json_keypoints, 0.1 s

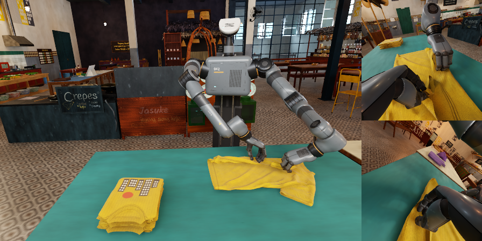R 450 164 820, 0 0 -100, -18 98 0, 10, tips 17 34 124, 25 61 125, 6 61 125, -14 61 121. L 541 302 843, -45 -12 -88, -32 95 3, 0, tips 16 -44 122, 24 -57 125, 6 -57 125, -13 -49 121. Base. Camera 1487 41 1367, -92 -24 -32, -24 97 -3
{"right": {"points": [450.8, 163.9, 940.1, 453.2, 149.3, 820.0, 447.7, 179.3, 820.2], "thumb": [16.6, 33.6, 123.7], "index": [24.7, 60.5, 125.0], "middle": [5.6, 60.7, 125.2], "ring": [-13.8, 61.1, 120.6]}, "left": {"points": [594.6, 316.6, 949.2, 537.6, 311.2, 843.3, 543.9, 292.3, 842.7], "thumb": [16.1, -43.6, 121.6], "index": [24.4, -56.7, 125.0], "middle": [5.6, -56.8, 125.0], "ring": [-12.8, -49.3, 120.6]}, "base": [0.0, 0.0, 0.000]}

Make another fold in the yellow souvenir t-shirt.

{"right": {"points": [450.4, 163.8, 938.8, 452.9, 148.1, 818.7, 447.1, 179.9, 818.8], "thumb": [16.2, 32.3, 124.0], "index": [24.7, 61.2, 125.4], "middle": [5.6, 60.0, 125.7], "ring": [-14.0, 61.0, 120.7]}, "left": {"points": [595.4, 317.4, 949.0, 538.6, 312.3, 842.9, 544.9, 293.4, 842.3], "thumb": [21.4, -72.0, 106.4], "index": [22.4, -34.8, 114.9], "middle": [5.6, -44.6, 118.8], "ring": [-12.9, -49.1, 120.5]}}
